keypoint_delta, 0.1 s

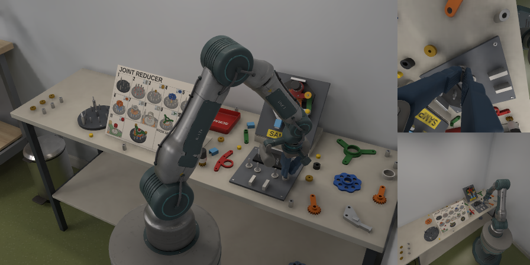R 261 1012 1130, -4 99 16, -97 0 -25, 6. Base. Camera 1911, -3 59 81, 100 5 0

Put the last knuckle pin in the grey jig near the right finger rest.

R501503501494501499505500502 B500500500
